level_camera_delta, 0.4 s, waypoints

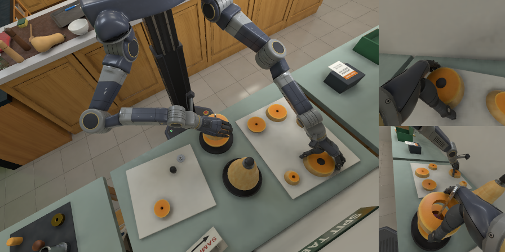R 20 729 396, 16 94 31, 96 -8 -26, 96, tips 16 -21 119, 21 111 121, 4 113 121, -12 109 121, -28 106 101. L 463 841 237, -8 94 -33, -92 6 40, 96, tips 15 25 116, 21 -113 120, 4 -114 121, -12 -116 116, -28 -111 97. Base. Camera 866, -12 87 48, 99 14 0

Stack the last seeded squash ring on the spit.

R499561499500500500500t498512503i500487504m500493501r500493502l500501499 L500500500500500500500t500492505i500511505m500503501r500507505l500509507 B500500500
